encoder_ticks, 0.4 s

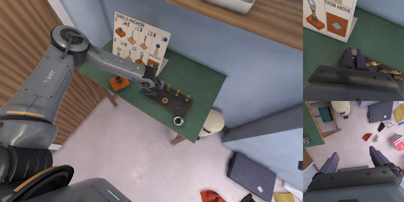R joints -26 130 18 106 -65 30 -53, 448 -437 333, 1 1 -100, 1 -100 -1, 94. L joints 90 35 -125 97 -40 -49 -22, 616 240 105, 71 19 -68, 25 -97 0, 15. Torso joints 560. Base. Head 33 66. Camera 210 32 770, 34 22 -91, 55 -84 0
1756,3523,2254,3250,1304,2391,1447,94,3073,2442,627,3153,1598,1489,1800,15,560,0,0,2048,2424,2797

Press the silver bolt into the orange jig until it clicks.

1756,3523,2254,3250,1304,2391,1447,94,3091,2457,646,3177,1562,1492,1812,0,560,0,0,2048,2424,2797
